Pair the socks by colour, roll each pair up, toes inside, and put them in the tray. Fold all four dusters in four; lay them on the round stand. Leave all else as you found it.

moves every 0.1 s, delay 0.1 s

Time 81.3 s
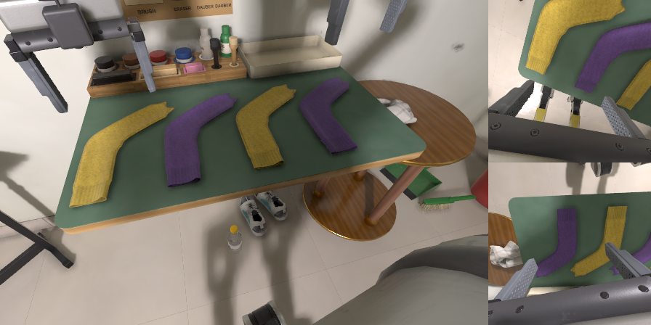C548 R546538356500600500410500457110e596502307 L449549327500600500590500543110e407505270 E474549

hold
E508499
E527496
E556491
E587486
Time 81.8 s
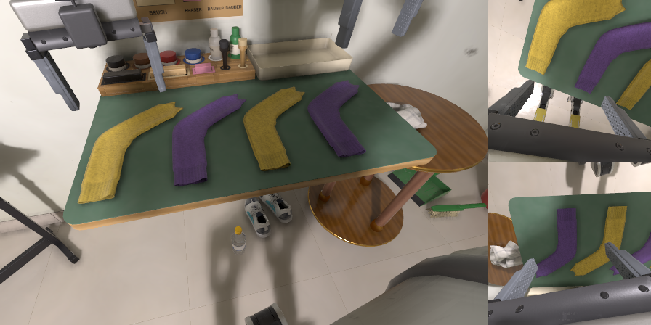C548 R554538353500600500407500463110e601502301 L455549330500600500593500537110e410505275 E478548

E615482
E638478
E652476
E658475
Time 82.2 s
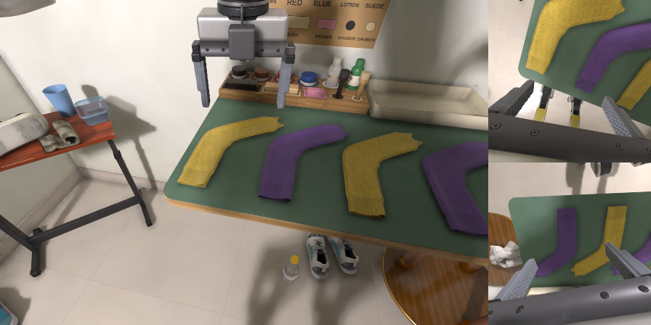C543 R605540310500600500401500512110e621503242 L507550338500600500599500488110e441507311 E506543

E655475
E642477
E622481
E594485
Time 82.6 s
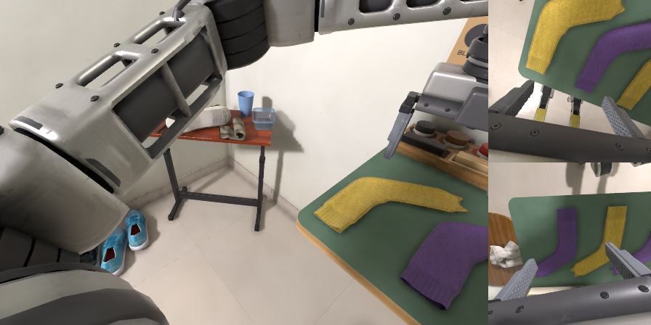C537 R630542227500600500429500570110e602505163 L570552308500600500571500430110e502509328 E544537

E561490
hold
hold
hold
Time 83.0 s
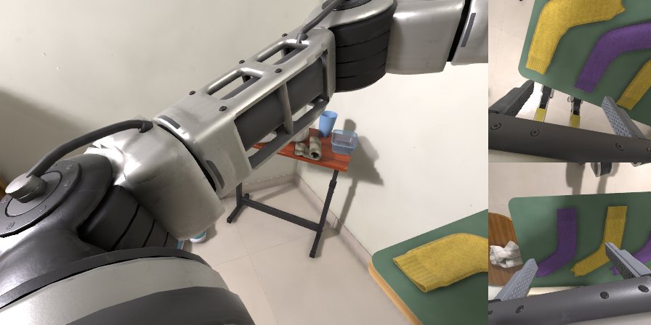C535 R625543192500600500450500587110e580506138 L588553286500600500550500413110e527510323 E560535

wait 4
E494500
E479500
E456500
E431500
